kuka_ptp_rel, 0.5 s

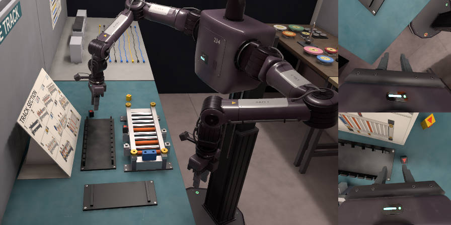R joints 99 53 -124 90 -58 1 -50, 521 -328 83, 11 0 -99, -4 -100 0, 42. L joints 105 82 -118 123 -78 -6 -120, 355 348 138, 0 0 -100, -94 -34 -1, 33. Torso joints 857. Base. Camera 862 966 898, -43 -73 -53, -89 46 8

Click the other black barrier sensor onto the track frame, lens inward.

R: PTP_REL {A1 -3.87, A2 0.30, A3 -1.16, A4 -6.37, A5 5.08, A6 1.36, A7 -6.95}
L: PTP_REL {A1 0.03, A2 0.04, A3 0.02, A4 0.09, A5 -0.05, A6 -0.01, A7 0.06}
